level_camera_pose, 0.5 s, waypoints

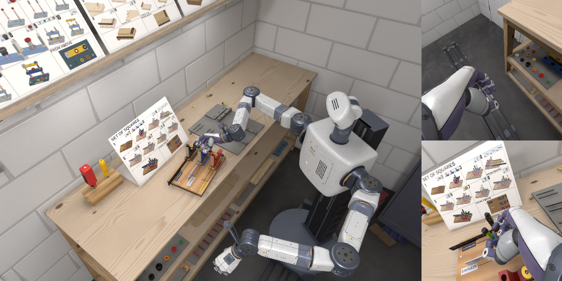R -68 1122 1082, -66 55 -51, -55 11 83, 12, tips 18 28 107, 17 67 108, 6 44 74, -10 40 66, -21 39 59. L 41 1225 549, -4 91 42, 75 -24 61, 18, tips 15 -31 124, 21 -64 125, 4 -63 125, -12 -64 122, -27 -66 110. Base. Camera 1253, 0 70 72, 100 1 0
R483780520434555449445511583012t500500500i500500500m500500500r500500500l500500500 L510806387496591542575476561018t500500500i500500500m500500500r500500500l500500500 B500500500

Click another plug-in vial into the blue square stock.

R485780516433555450445510583013t500501500i500499500r500500499l500500501 Li500499500
